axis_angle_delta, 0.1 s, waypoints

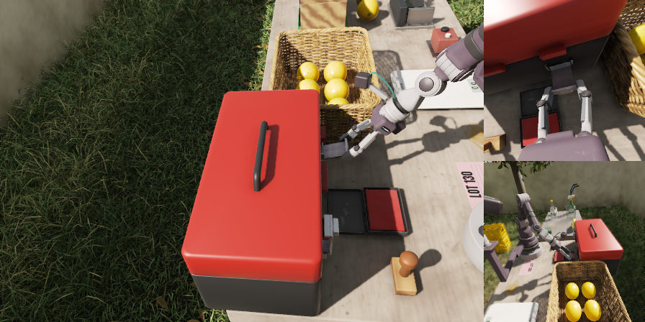R 281 -162 99, 65 -1 -76, 0 -100 1, 40. Camera 356 408 636, 18 -69 -70, -98 -13 -13

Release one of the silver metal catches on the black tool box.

position: -0.2 -0.1 -0.5; rotation: 0.35 -0.46 0.81 0.9; gripper: 6.2
